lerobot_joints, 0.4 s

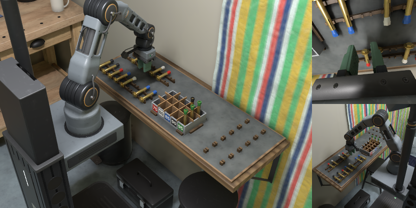R joints -14 23 111 0 46 15, 467 101 129, -2 -1 -100, 2 100 -1, 27. Torso joints 541. Base. Camera -535 -1077 1216, 51 56 -65, 74 -67 1
{"j1.pos": -14.0, "j2.pos": 23.5, "j3.pos": 111.2, "j4.pos": -0.5, "j5.pos": 46.3, "j6.pos": 15.4, "grip.pos": 29, "t1.pos": 540.8, "forward.pos": 0.0, "left.pos": 0.0, "turn_left.pos": 0.0}

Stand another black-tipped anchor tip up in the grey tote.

{"j1.pos": -26.5, "j2.pos": 29.3, "j3.pos": 104.5, "j4.pos": 0.1, "j5.pos": 46.7, "j6.pos": 27.5, "grip.pos": 32, "t1.pos": 540.7, "forward.pos": 0.0, "left.pos": 0.0, "turn_left.pos": 0.0}
